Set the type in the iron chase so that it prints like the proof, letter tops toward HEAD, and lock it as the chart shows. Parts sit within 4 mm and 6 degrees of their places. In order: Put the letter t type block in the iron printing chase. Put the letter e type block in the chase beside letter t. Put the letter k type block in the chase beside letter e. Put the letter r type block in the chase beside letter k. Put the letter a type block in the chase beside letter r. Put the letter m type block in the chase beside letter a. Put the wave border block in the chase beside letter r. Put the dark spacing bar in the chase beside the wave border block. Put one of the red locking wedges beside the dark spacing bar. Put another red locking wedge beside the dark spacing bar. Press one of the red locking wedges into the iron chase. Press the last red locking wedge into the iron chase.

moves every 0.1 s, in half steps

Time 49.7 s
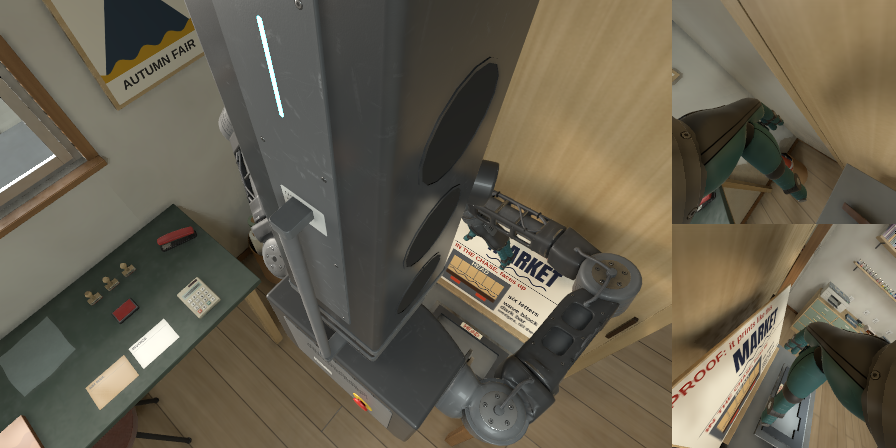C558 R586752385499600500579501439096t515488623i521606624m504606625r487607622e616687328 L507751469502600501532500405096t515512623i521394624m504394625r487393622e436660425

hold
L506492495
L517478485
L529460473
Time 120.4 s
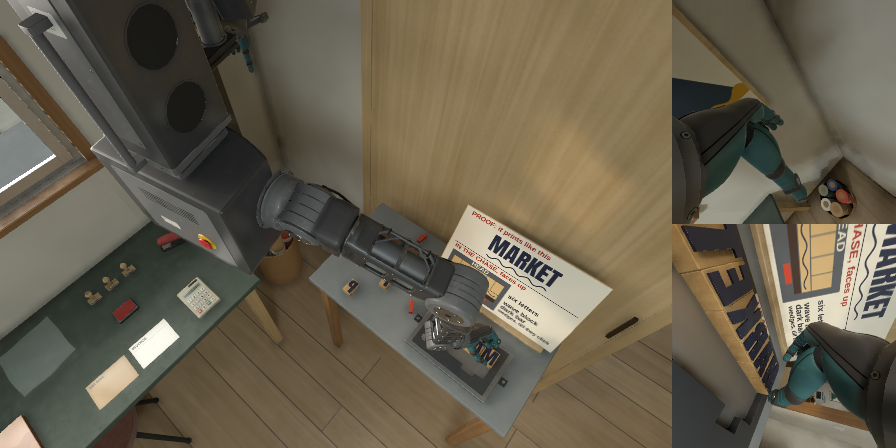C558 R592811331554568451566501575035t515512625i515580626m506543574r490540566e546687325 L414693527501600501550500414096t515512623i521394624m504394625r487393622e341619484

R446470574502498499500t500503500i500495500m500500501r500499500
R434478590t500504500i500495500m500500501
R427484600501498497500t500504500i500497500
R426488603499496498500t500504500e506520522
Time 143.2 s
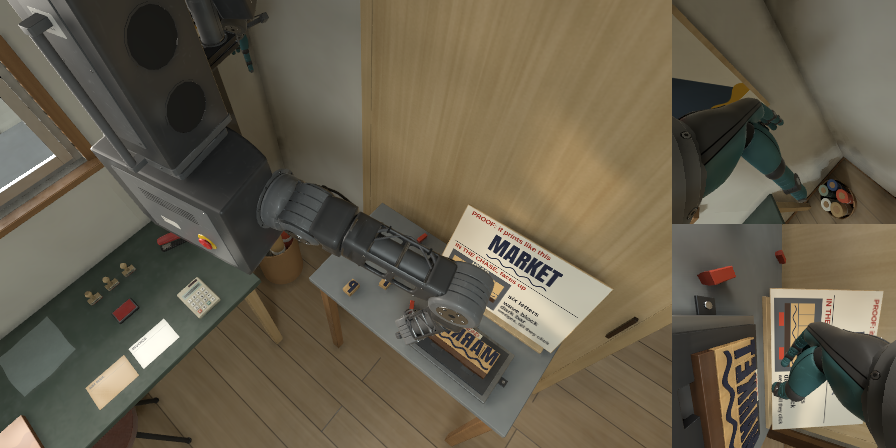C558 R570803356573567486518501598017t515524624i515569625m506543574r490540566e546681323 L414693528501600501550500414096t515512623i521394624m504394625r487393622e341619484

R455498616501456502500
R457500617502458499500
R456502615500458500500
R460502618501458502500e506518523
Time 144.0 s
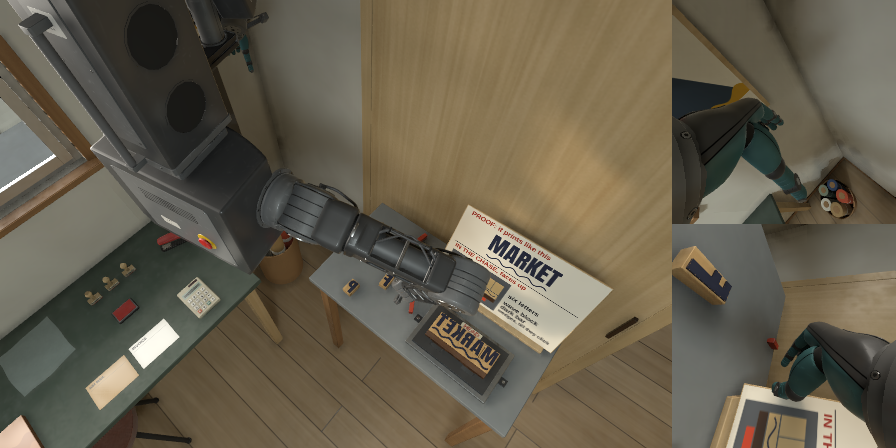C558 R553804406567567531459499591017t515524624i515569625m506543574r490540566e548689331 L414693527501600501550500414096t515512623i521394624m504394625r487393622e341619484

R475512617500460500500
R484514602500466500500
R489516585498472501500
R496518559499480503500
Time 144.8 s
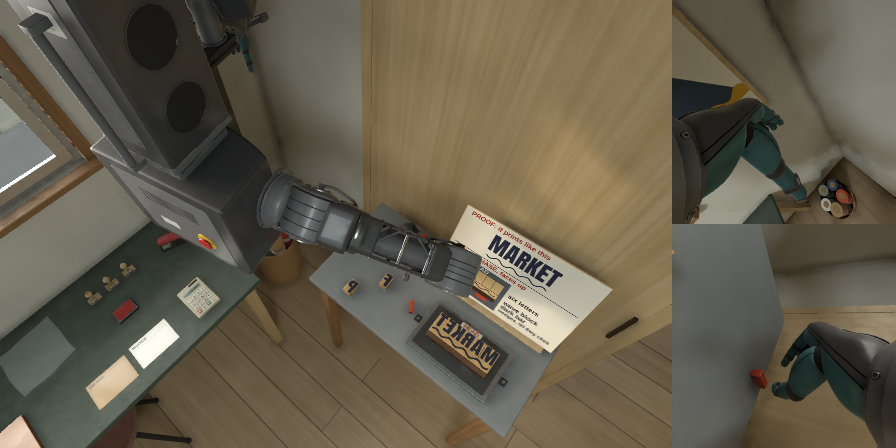C558 R550809430557568547437499577017t515524624i515569625m506543574r490540566e549698344 L414693528501600501550500414096t515512623i521394624m504394625r487393622e341619484

hold
hold
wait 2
R510520507
R519538513
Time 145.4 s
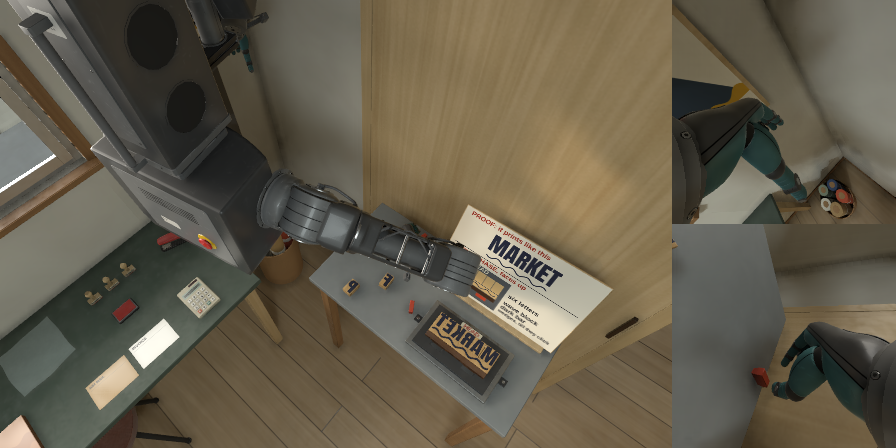C558 R551812431557568547437499577017t515524624i515569625m506543574r490540566e549699345 L414693527501600501550500414096t515512623i521394624m504394625r487393622e341619484

R521544517500502500500
R520540515t500504500i500496500
R516532510
R512522508t500504500i500495500
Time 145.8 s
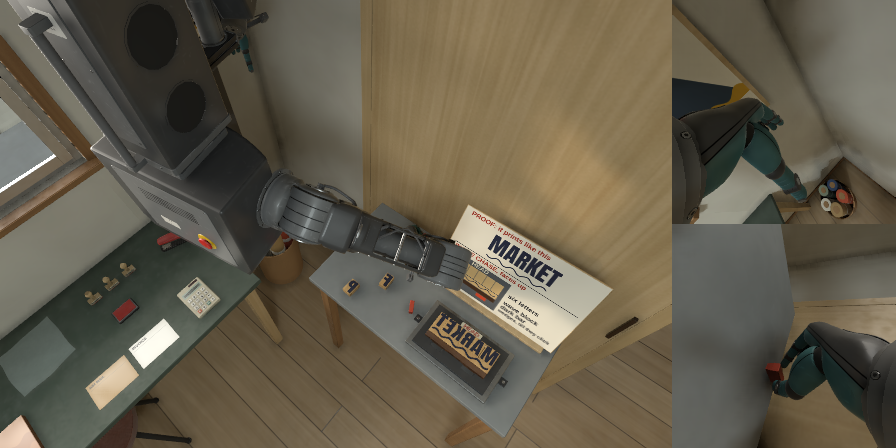C558 R555819434557568546438499578012t515528624i515566625m506543574r490540566e546705351 L414693528501600501550500414096t515512623i521394624m504394625r487393622e341619484

R506510504t500503500i500495500
Rt500503500
Rt500503500i500497500
R502500499t500501500
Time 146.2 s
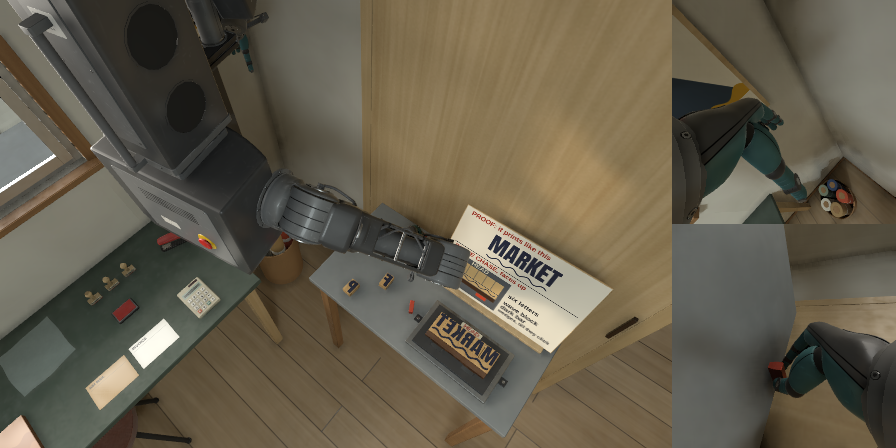C558 R555820434557568546438499578006t515531624i516561626m506543574r490540566e546706352 L414693528501600501550500414096t515512623i521394624m504394625r487393622e341619484

Rt500506499i501493498m500500499r500500499
Rt500504500i501495500m500501500r500500501
Rt500501500i500498500
Rt500504499i500496499r500500499
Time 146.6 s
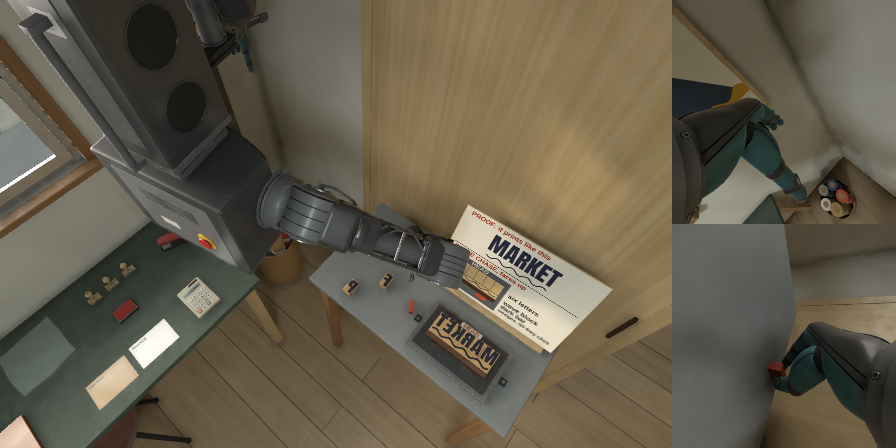C558 R555820434557568546438499578004t515532624i516559626m506544574r490540566e546706352 L414693528501600501550500414096t515512623i521394624m504394625r487393622e341619484

Rt501510497i501490496m500500497r500500497
Rt502515495i503486494
Ri502487495m500500497r500500497
Rt502515495i502486495m500500497r500500497
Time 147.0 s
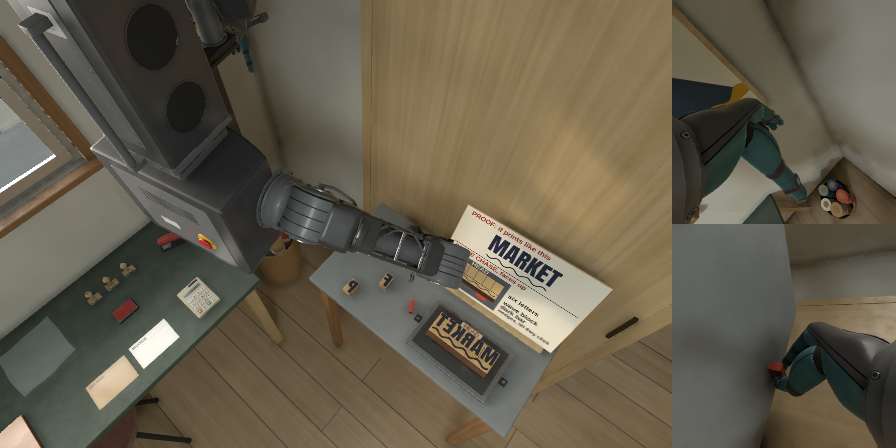C558 R555820434557568546438499578002t515534624i516557625m506544571r490540562e546706352 L414693528501600501550500414096t515512623i521394624m504394625r487393622e341619484

Rm500500497
Rm500500497r500500497
R500496500m500500497
R500484500m500500497r500501497
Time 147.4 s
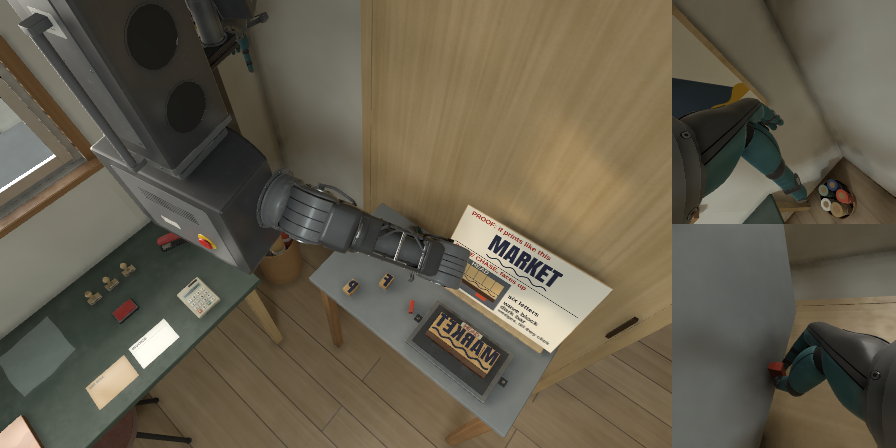C558 R555820434557568546438499578002t515534624i516557625m507544567r490541559e546706352 L414693528501600501550500414096t515512623i521394624m504394625r487393622e341619484

R500468496
R497458475500506500500m500500497r500501498
R492456449498514501500
R487462416497524503500
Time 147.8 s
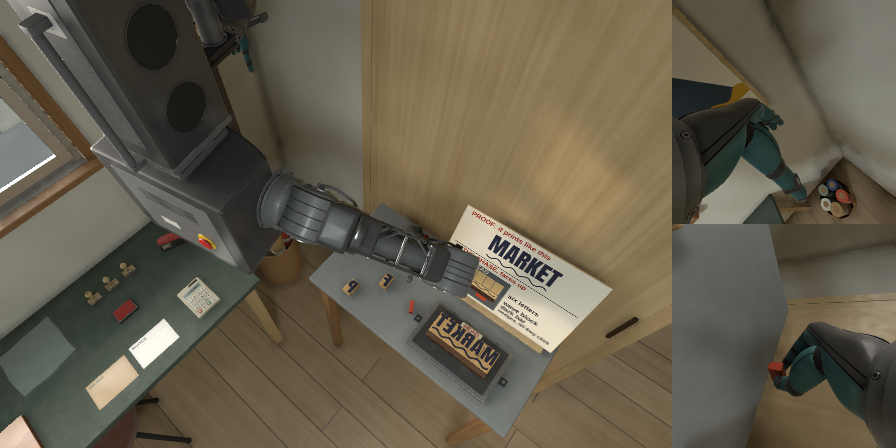C558 R554811427560568542443500582002t515534624i516557625m507544564r490542557e548700344 L414693528501600501550500413096t515512623i521394624m504394625r487393622e341619484

R486468394497530503500m500501499r500501499
R487474382497534503500
R490480379498536505500
R495484379498538505500
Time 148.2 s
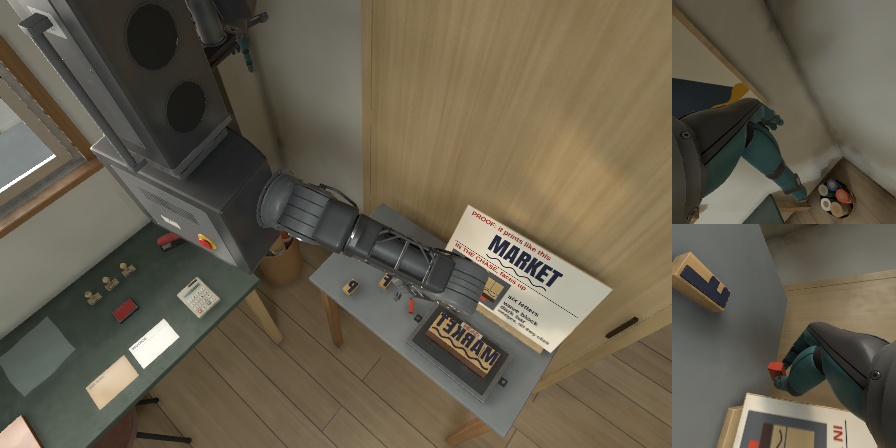C558 R553806402565571525465500594003t515534624i516557625m507545563r490543556e548690332 L414693528501600501550500413096t515512623i521394624m504394625r487393622e341619484

R499486379498538505500
R502488380500540504500
R508488379500542504500
R513490380500542504500
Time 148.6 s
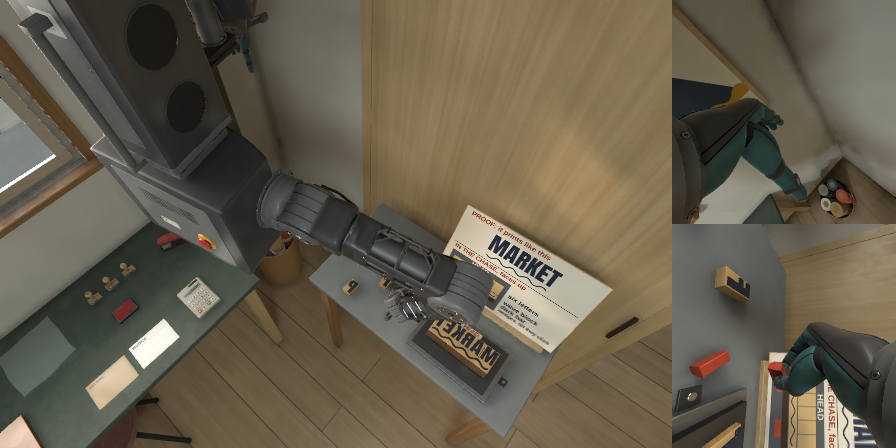C558 R554804377567574505493500600003t515534624i516557625m507545563r490543556e547683325 L414693528501600501550500414096t515512623i521394624m504394625r487393622e341619484

R520492381501542506500
R524496381501544506500
R529496383501544506500
R537498384501546506500
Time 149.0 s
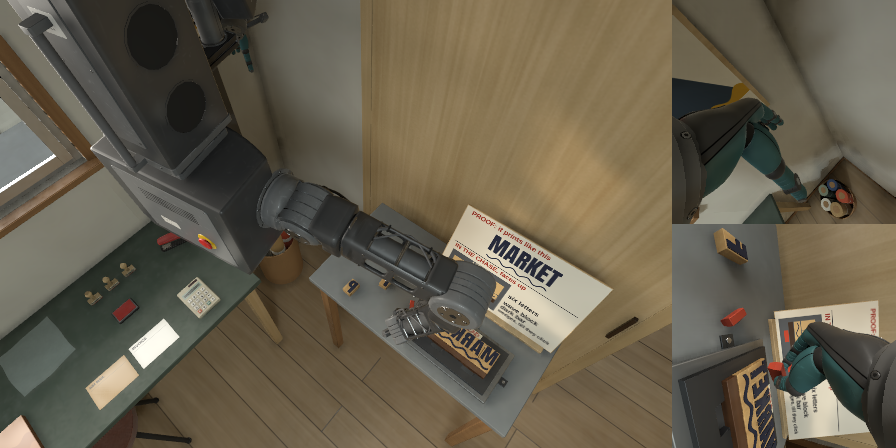C558 R559803351562577485524500597003t515534624i516557625m507545563r490543556e546678321 L414693528501600501550500414096t515512623i521394624m504394625r487393622e341619484

R544500385501546506500
R550504389503548505500
R554508393503548505500
R552514408503542505500
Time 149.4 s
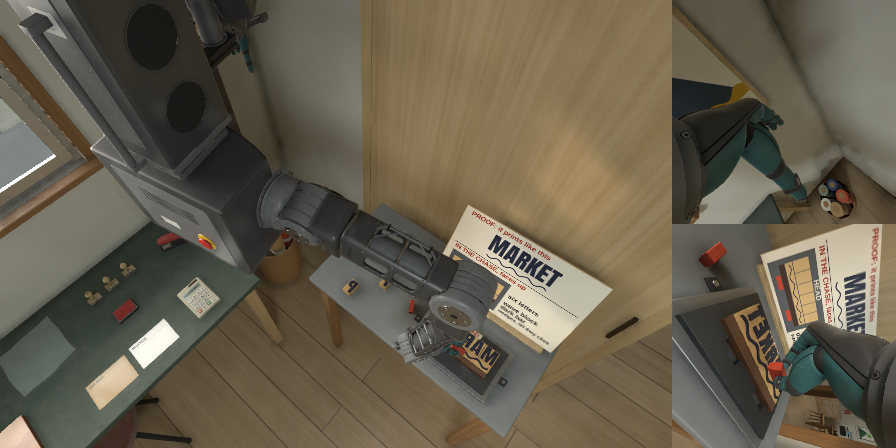C558 R570804328550580467555500584003t515534624i516557625m507545563r490543556e546675320 L414693528501600501550500414096t515512623i521394624m504394625r487393622e341619484

R546516428502534504500
R532520454501524502500
R520522473501514502500
R509516487501506502500
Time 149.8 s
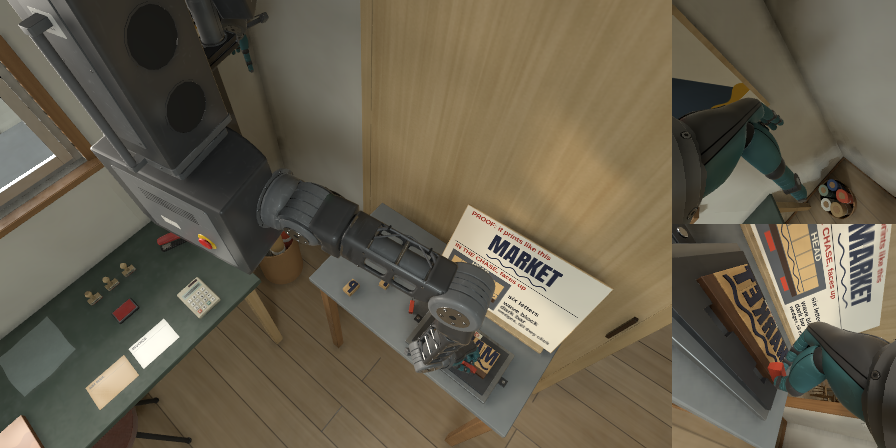C558 R576808319544581461566500575003t515534624i516557625m507545563r490543556e546678320 L414693528501600501550500414096t515512623i521394624m504394625r487393622e341619484

R504506494500502500500
hold
hold
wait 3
R501514502503500497500
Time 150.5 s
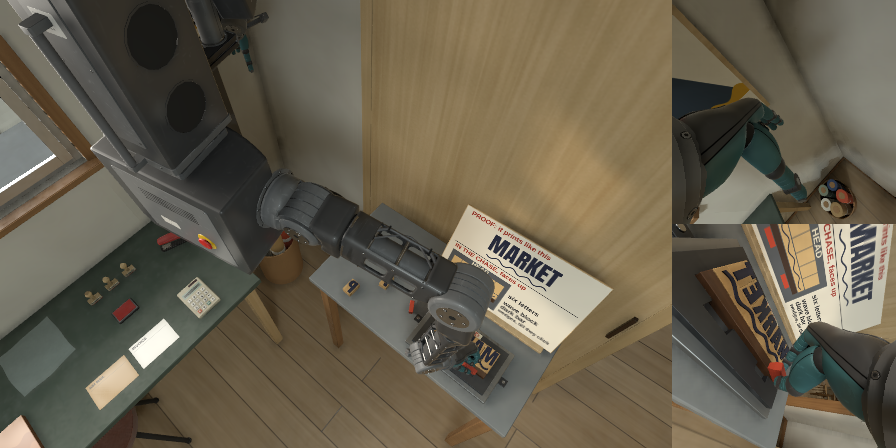C558 R576809319543581461567500574003t515534624i516557625m507545563r490543556e546679321 L414693528501600501550500414096t515512623i521394624m504394625r487393622e341619484

R502526504506500493500e500538513
R499530503506502493500
R501522502505502496500
R502512495
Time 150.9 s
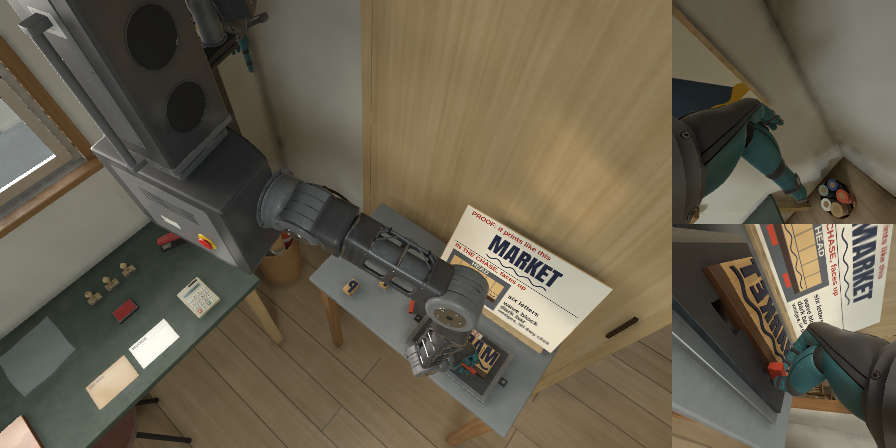C558 R576814319546581464567495574003t515534624i516557625m507545563r490543556e545686323 L414693528501600501550500414096t515512623i521394624m504394625r487393622e341619484

R504504494499500498500
R505502496495500494500
R500504500490500489500
R495504504490500487500
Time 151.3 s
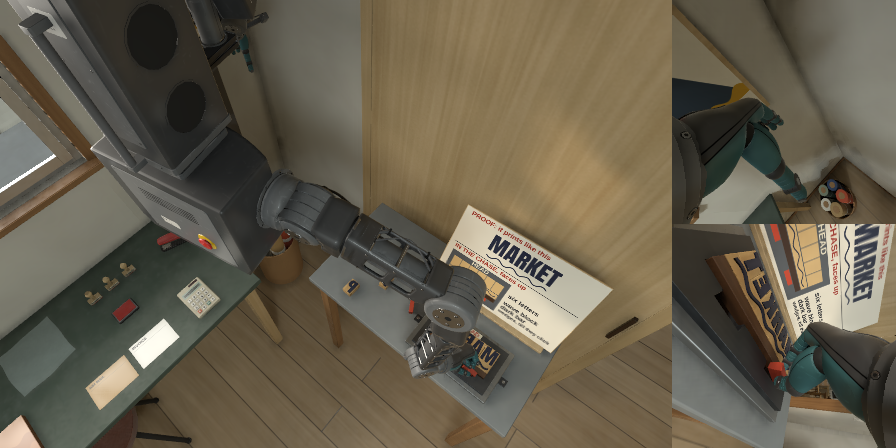C558 R577814318550578461567494574003t515534624i516557625m507545563r490543556e545688323 L414693528501600501550500414096t515512623i521394624m504394625r487393622e341619484

R495504504490500489500t502511497i502489496
R497502503493500494500t501504499i501496499
R497502503497500497500t500499500i500501500
Rt500497500i500503500
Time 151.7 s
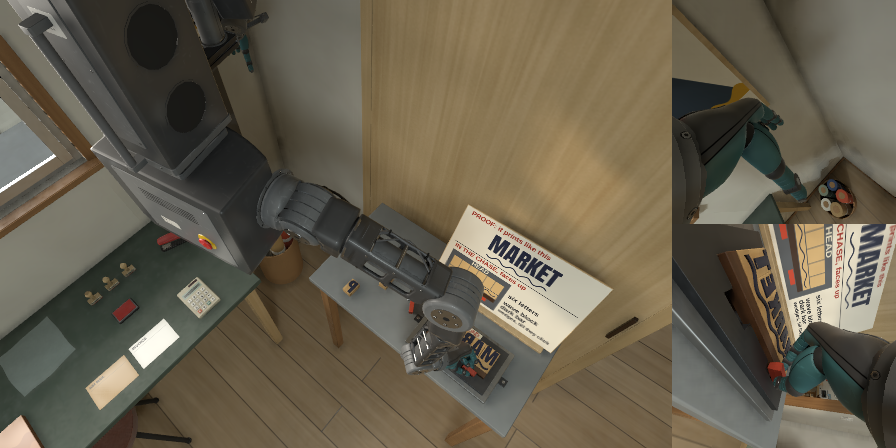C558 R576814319554573458567494574004t515532624i516558625m507545563r490543556e545690324 L414693527501600501550500414096t515512623i521394624m504394625r487393622e341619484

Rt500496500i499504500
R500500500
Rt500499500i500503500
Ri500502500
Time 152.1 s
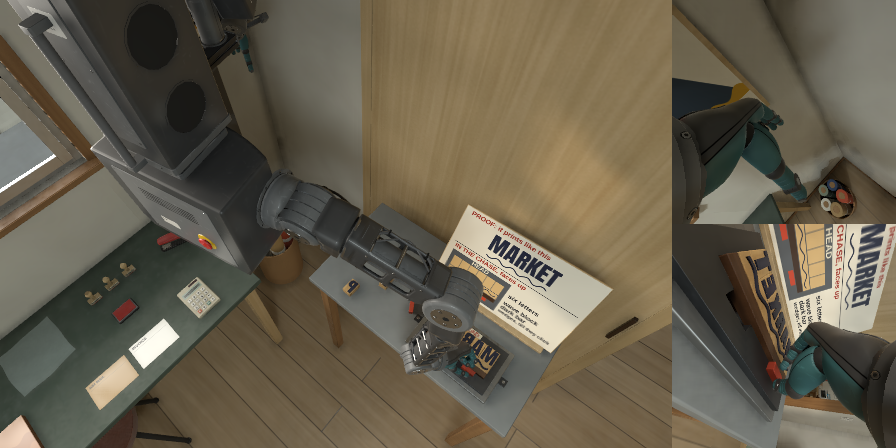C558 R576814319554573458567494574010t515529624i516562625m507545563r490543556e545690324 L414693528501600501550500414096t515512623i521394624m504394625r487393622e341619484

Ri500503500m500498503r500499504
Rm500498504r500498505
Rt500499500m500497505r500498506
Rm500500506r500499505
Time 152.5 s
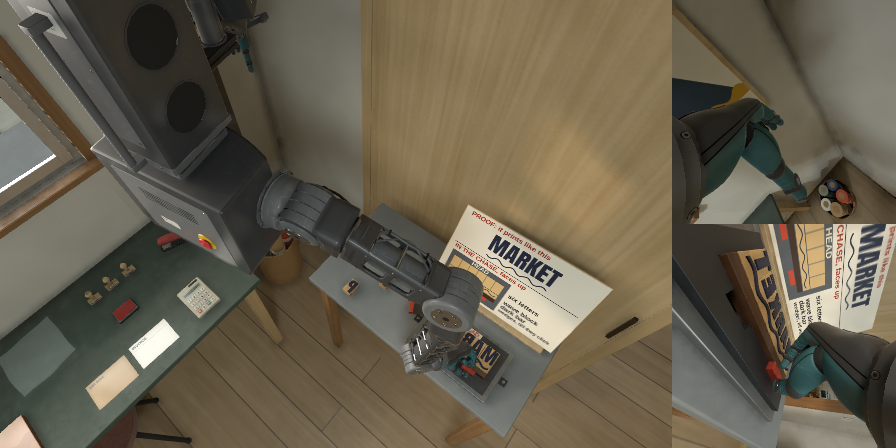C558 R576814319554573458567494574010t515529624i515565625m507542568r490540562e545690324 L414693528501600501550500414096t515512623i521394624m504394625r487393622e341619484

Rr500500504
R500498500m500501504r500500503
R500482500
R498466505t500493500i500507500m499500502
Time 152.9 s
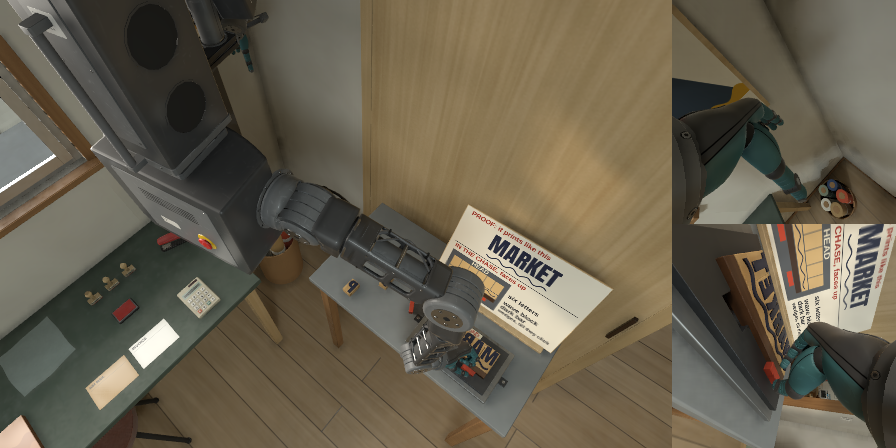C558 R576812319554573458567494574011t515528624i515565625m507543572r490540565e545689324 L414693528501600501550500414096t515512623i521394624m504394625r487393622e341619484

R483458521498494501500t500483500i500517500m499500502
R463462544495488503500
R439470568494482501500
R426478583494478501500
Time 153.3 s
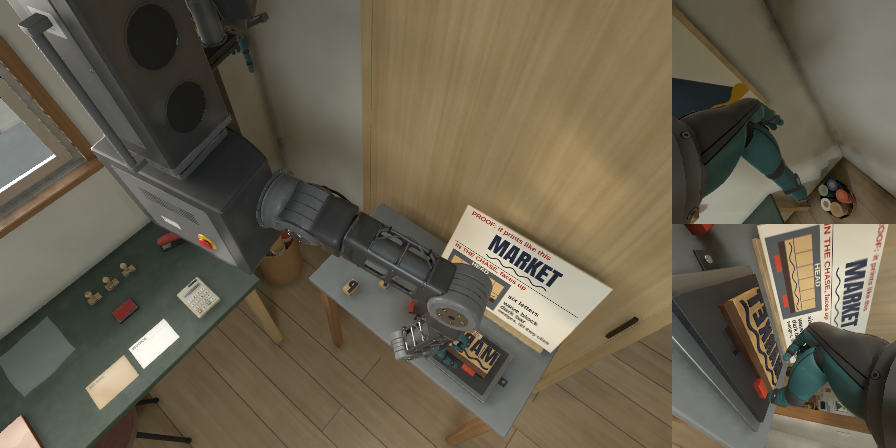C558 R567805329557572460559497580035t515512624i515582625m506543574r490540566e546682322 L414693527501600501550500414096t515512623i521394624m504394625r487393622e341619484

R417488591494476501500
R417494596493476499500
R417498596495476498500
R417502596497474497500
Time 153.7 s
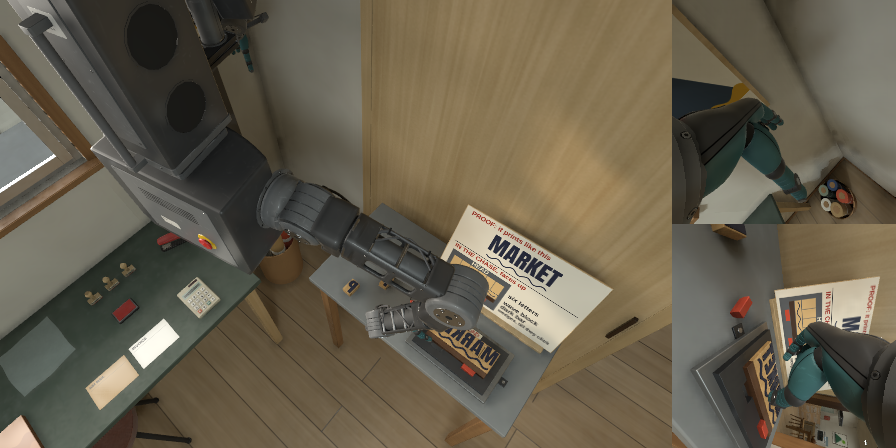C558 R550803349564570468545501589036t515511624i515582625m506543574r490540566e546686324 L414693528501600501550500414096t515512623i521394624m504394625r487393622e341619484

R418506595498474496500e496554529
R419512592498474496500
R433516584500478496500
R449520566499482498500
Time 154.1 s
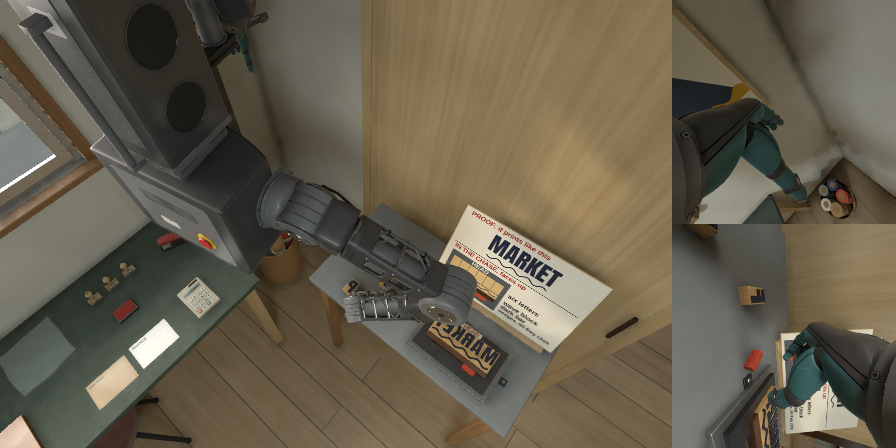C558 R535806367570568479529500596036t515511624i515582625m506543574r490540566e544697329 L414693528501600501550500414096t515512623i521394624m504394625r487393622e341619484

R471524547499486498500
R488526527500490500500
R498518510500496500500
R501506502
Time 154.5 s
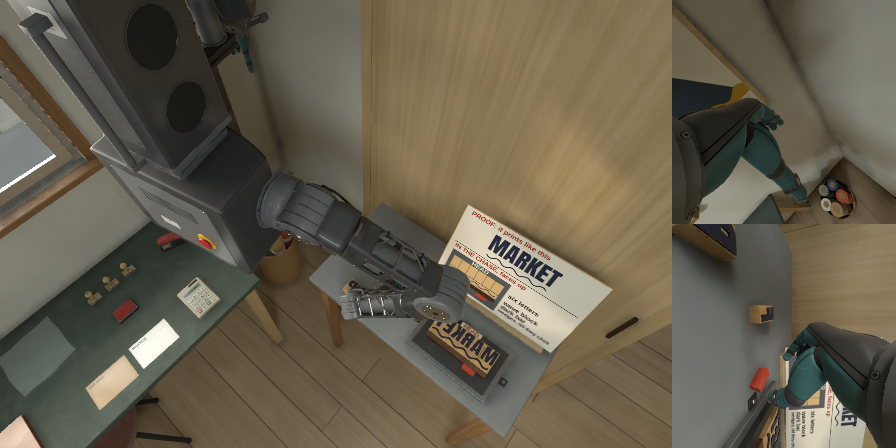C558 R532810372572568482524500597036t515511624i515582625m506543574r490540566e542703333 L414693528501600501550500414096t515512623i521394624m504394625r487393622e341619484

hold
hold
R500500500
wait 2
R512518497
R523536492
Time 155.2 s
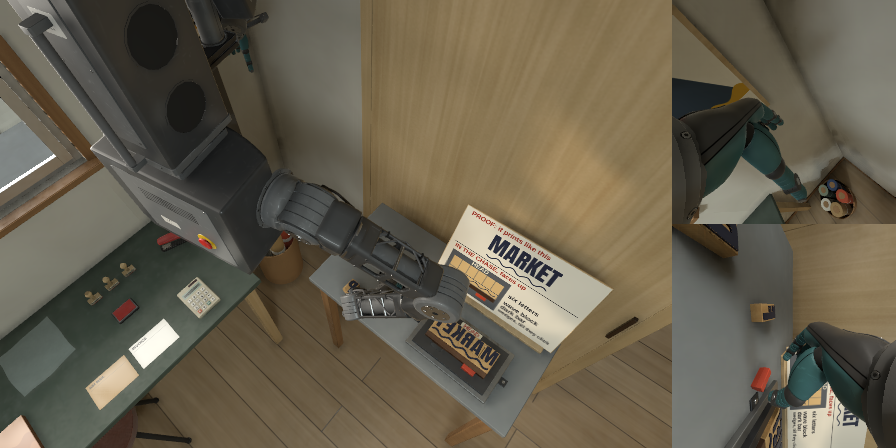C558 R534812372572568482524500597036t515511624i515582625m506543574r490540566e542704333 L414693528501600501550500414096t515512623i521394624m504394625r487393622e341619484

R529544491
R527538492502500499500t500507500i500494500
R522528494t500513500i500488500
R514520496t500512500i500488500
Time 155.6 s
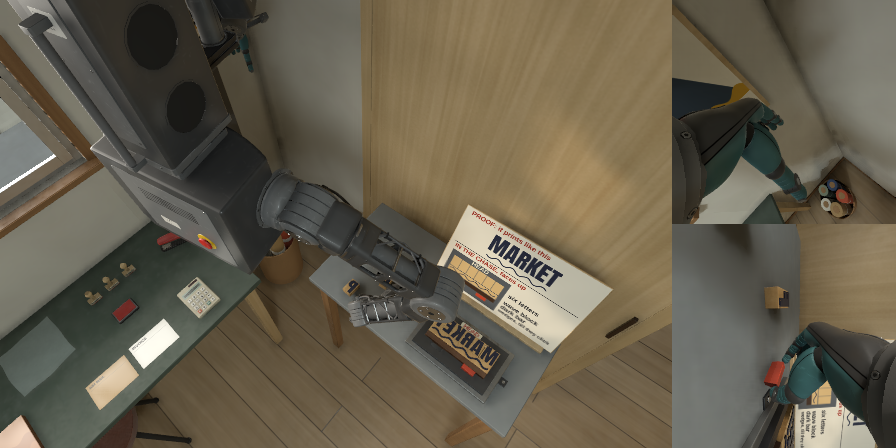C558 R538819370572567483524500597024t515520624i515574625m506543574r490540566e541707334 L414693528501600501550500414096t515512623i521394624m504394625r487393622e341619484

R508510498t500507500
Rt500502499i500496499m500500499
Rt501509498i501490498m500500497r500500497
Rt502515496i502485496
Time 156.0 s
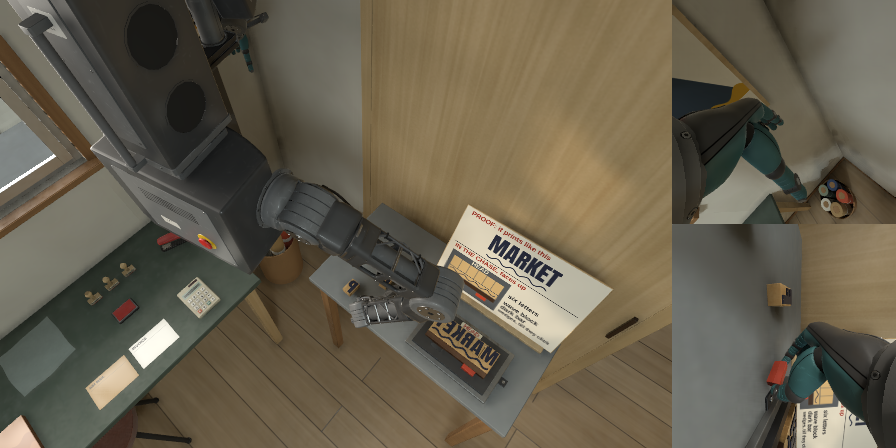C558 R539820370572568483524500597021t515521624i515572625m506543572r490540564e540708334 L414693528501600501550500414096t515512623i521394624m504394625r487393622e341619484

R500500500m501500497r500500497
Rt501517497i501483496m501500497r500500497
Rm500500497
Rm500500497r500500497
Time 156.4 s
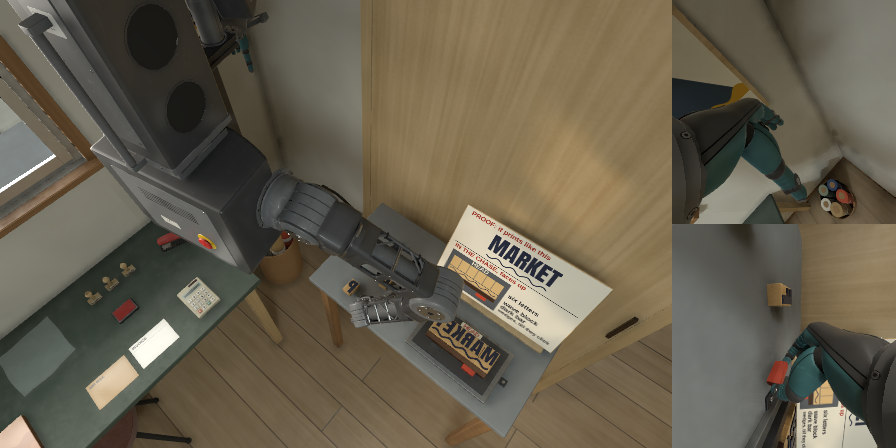C558 R539820370572567483524500597021t515522624i514571625m506543568r490540560e540708334 L414693528501600501550500414096t515512623i521394624m504394625r487393622e341619484

Ri503484496m500500497r500501497
hold
R500498500m500500497r500501498
R500482500
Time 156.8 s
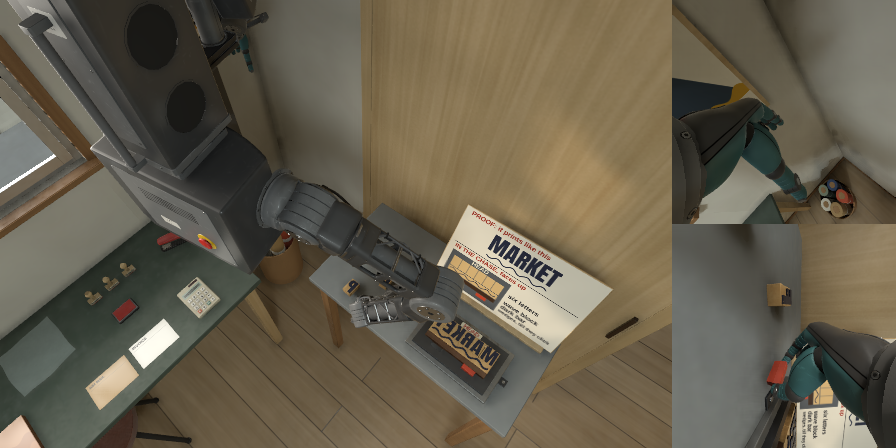C558 R539820370572568483524500597021t515522624i516571625m507543565r490542557e540707334 L414693528501600501550500414096t515512623i521394624m504394625r487393622e341619484

R502466499500502500500
R506452493502516499500m500501499r500501499e515470493
R508450485502532499500
R514456478504548498500
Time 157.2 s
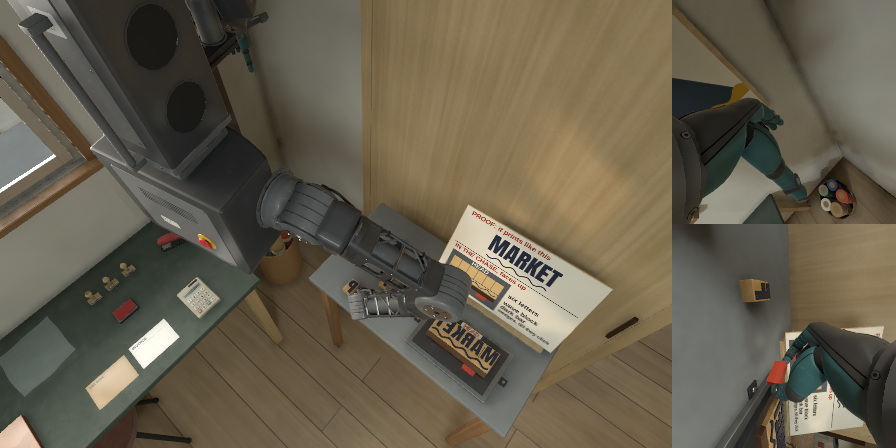C558 R540810368569568473538499593021t515522624i516571625m507544563r490543556e543702333 L414693528501600501550500414096t515512623i521394624m504394625r487393622e341618484

R520466471504560498500
R521474470503568497500
R522480468503570497500
R522484468503568497500
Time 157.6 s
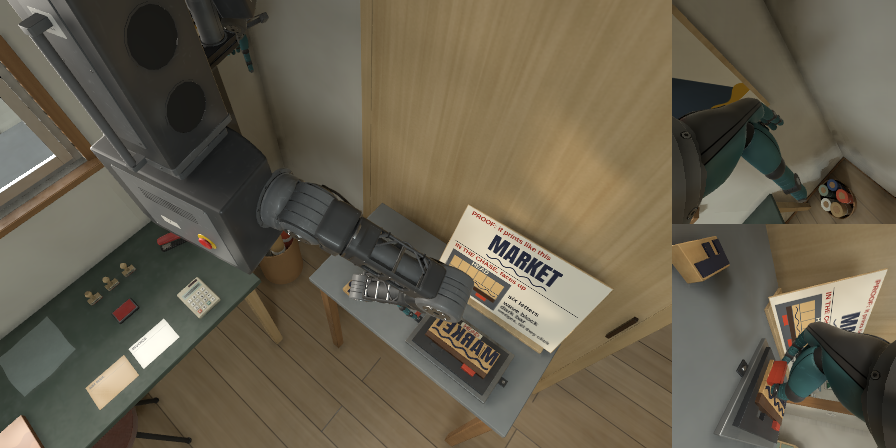C558 R544805360550568446576496565021t515522624i516571625m507544563r490543556e543701332 L414693528501600501550500414096t515512623i521394624m504394625r487393622e341618484

R524486467502568495500
R524490467500568496500
R523492465500568496500e507498510
R525494464500568496500
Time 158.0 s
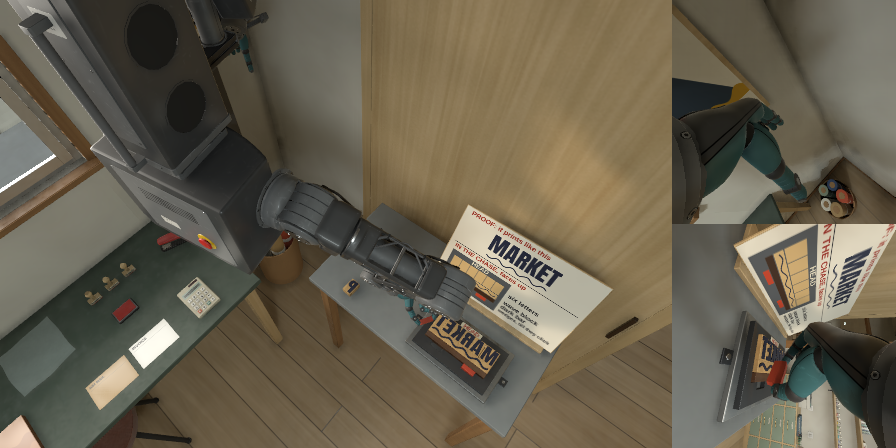C558 R548803352522567429597492523021t515522624i516571625m507544563r490543556e544701333 L414693528501600501550500414096t515512623i521394624m504394625r487393622e341619484

R528496465500570496500
R526498461500570496500
R528500461499568494500
R527504459497568495500
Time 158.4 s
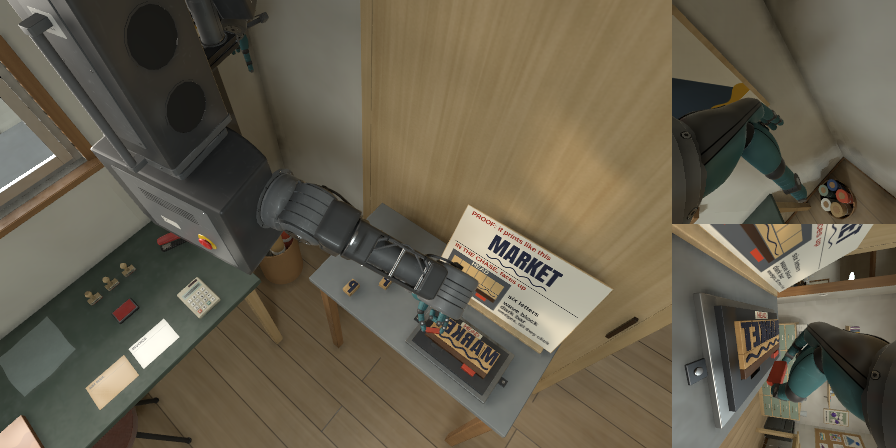C558 R552803345488567426596489474021t515522624i516571625m507544563r490543556e545700333 L414693528501600501550500414096t515512623i521394624m504394625r487393622e341619483

R525508460498566496500
R521512464498558496500
R517516470499548498500
R513522481499534498500
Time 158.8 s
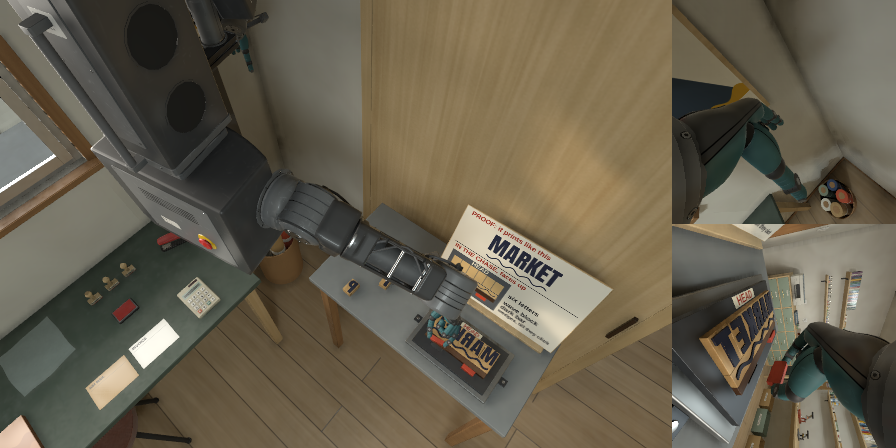C558 R555806338462566436578486439021t515522624i516571625m507544563r490543556e544701334 L414693528501600501550500414096t515512623i521394624m504394625r487393622e341619483

R509524487499522498500
R502516495500510500500
R501506497
hold
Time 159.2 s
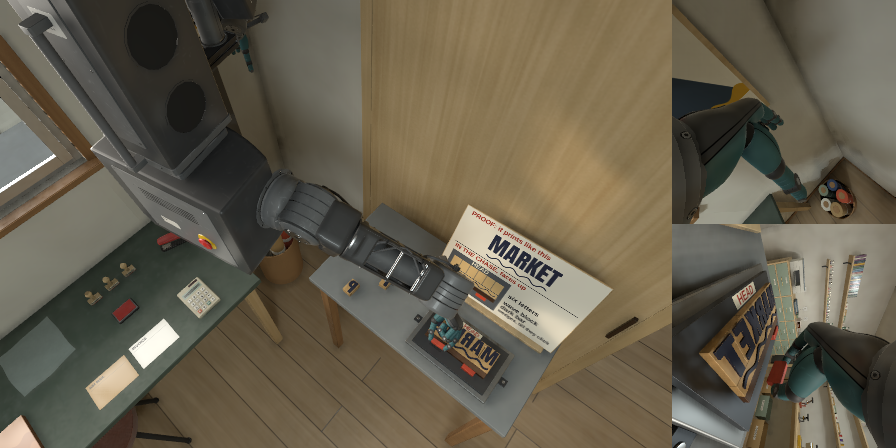C558 R556809337457566438574486434021t515522624i516571625m507544563r490543556e543704335 L414693528501600501550500414096t515512623i521394624m504394625r487393622e341619484

hold
hold
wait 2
R499514503498502501500
R500528504
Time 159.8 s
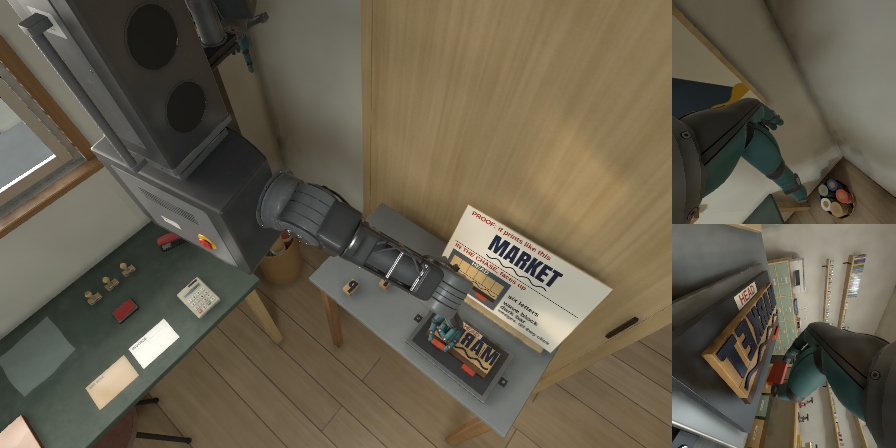C558 R556810337457566438573486434021t515522624i516571625m507544563r490543556e543704336 L414693527501600501550500414096t515512623i521394624m504394625r487393622e341619484

R499532507
R501524502
R497512503502498499500
R495504503505498497500
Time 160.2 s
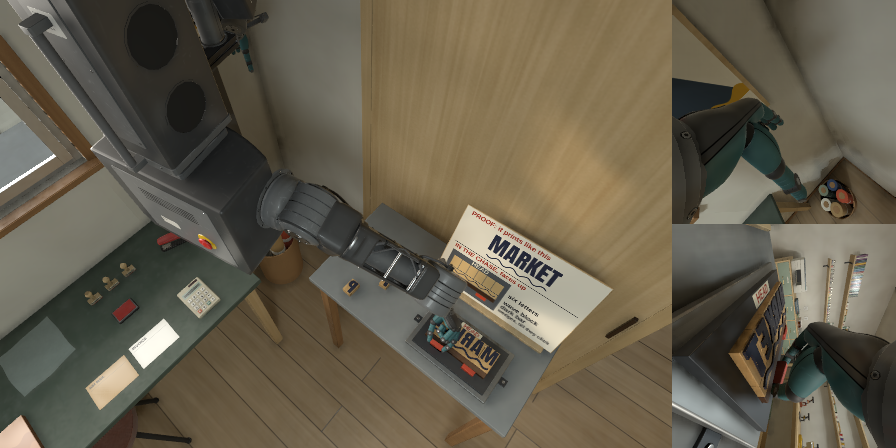C558 R556814338457566438574486434021t515522624i516571625m507544563r490543556e541709338 L414693528501600501550500414096t515512623i521394624m504394625r487393622e341619484

R495502503510500498500
R499502498512500501500
R501504497516500510500
R505504496519500513500
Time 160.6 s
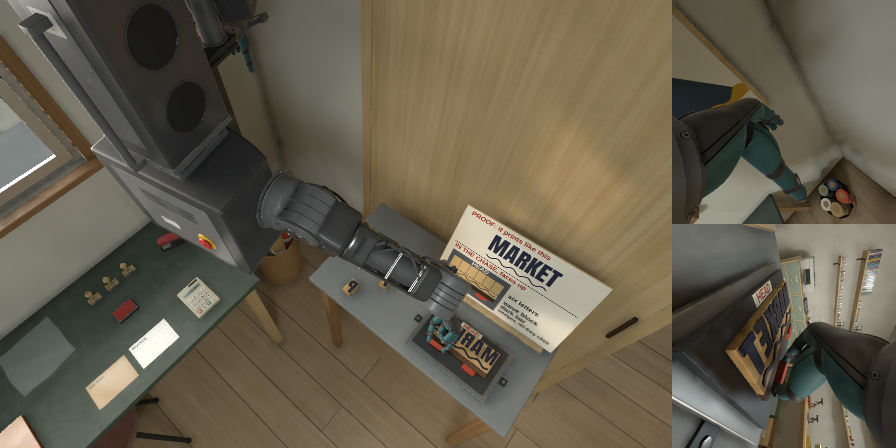C558 R556815338455570445574495433021t515522624i516572625m507544563r490543556e542706336 L414693527501600501550500414096t515512623i521394624m504394625r487393622e341619484

R505504496513500509500
R501504497506500504500t501512497i501487497m500501499
Rt500504499i500496499m500501500
Rt500499500i500501500m500499500
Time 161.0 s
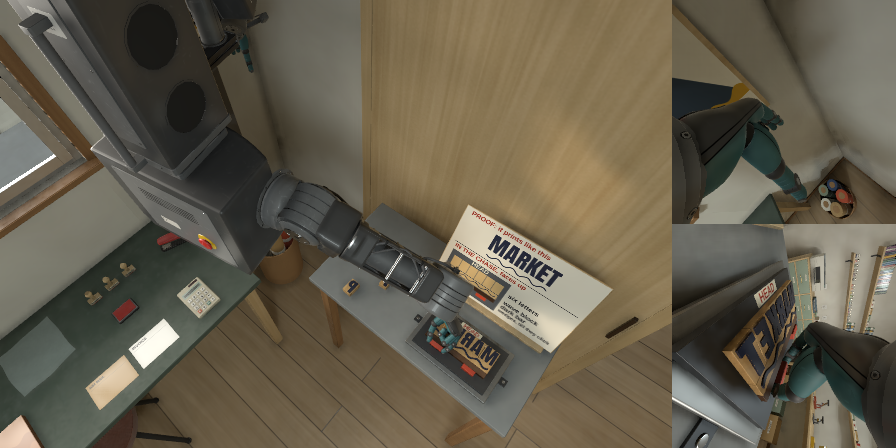C558 R556816338453571448574500433022t515521624i515572625m507545563r490543556e543703334 L414693527501600501550500414096t515512623i521394624m504394625r487393622e341619483

Rt500497500i500503500m500499501
Rt500496500i500505500
hold
Rt500496500i500501500m500500501r500499501
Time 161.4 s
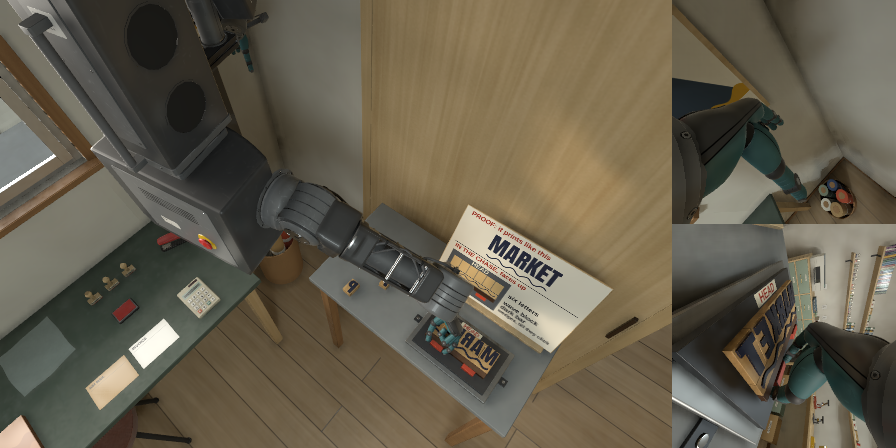C558 R556816338453571448574500433028t515518624i515577625m507544564r490543556e543703334 L414693528501600501550500414096t515512623i521394624m504394625r487393622e341619484

Rt500498500i500500501m500499505r500499505
R502498499t500495500i500504500m500500506r500499505
R499494498m500500506r500499506
R496486495m500500505r500499505
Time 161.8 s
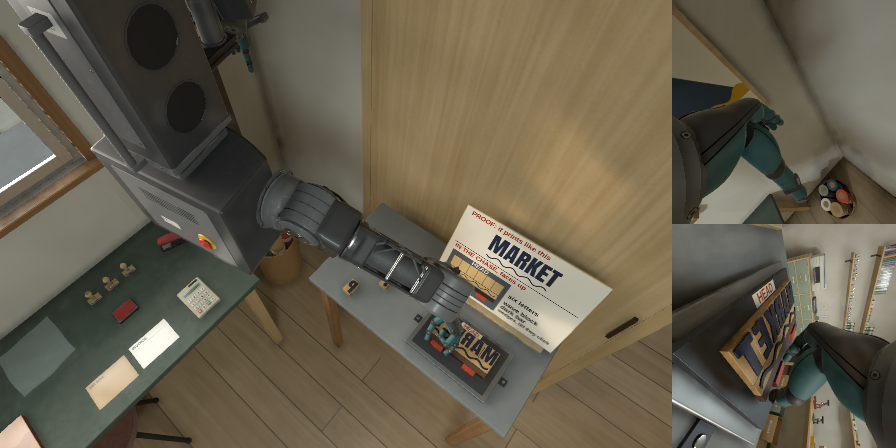C558 R556815338453571448574500433034t514513624i515581625m507543571r490541563e543703334 L414693528501600501550500414096t515512623i521394624m504394625r487393622e341619484

R496476495m500500504r500499504
R498468496
R500472500
R500482500
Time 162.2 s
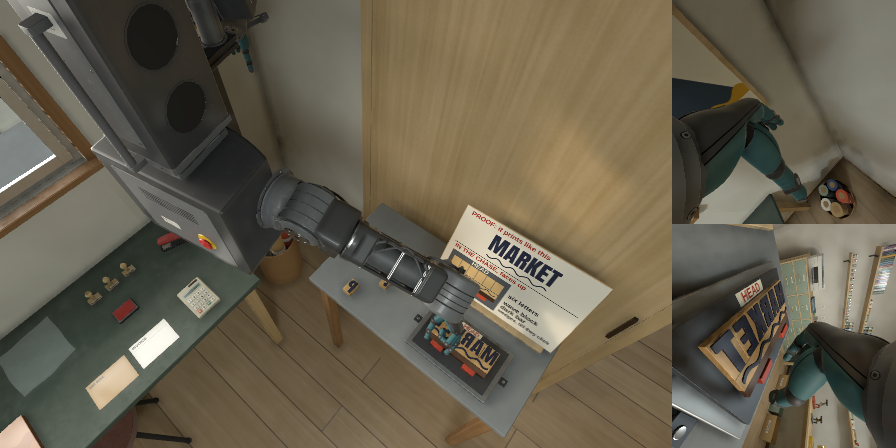C558 R555809337453571448574500433035t514512624i515581625m507544574r490540566e545698331 L414693527501600501550500414096t515512623i521394624m504394625r487393622e341619484

hold
R500496500
hold
hold
hold
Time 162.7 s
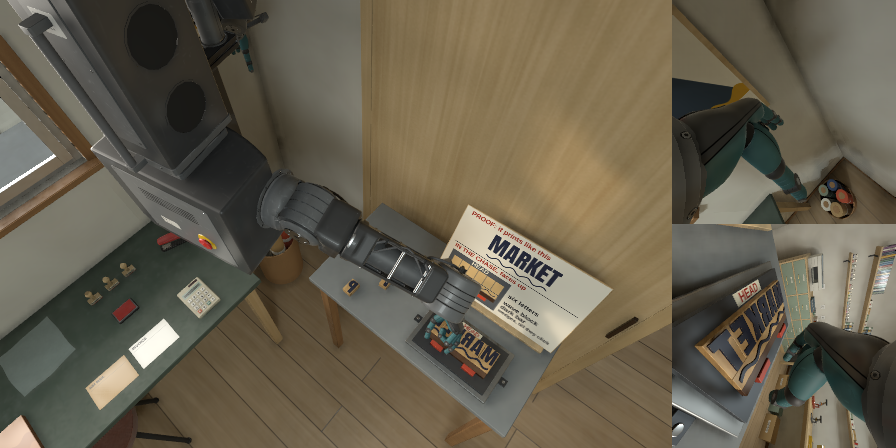C558 R555809337453571448574500433035t514512624i515581625m507544574r490540566e545697331 L414693528501600501550500414096t515512623i521394624m504394625r487393622e341619484

R498498501505496491500
R496494502509492481500
R493490499513490467500
R493490499518488458500
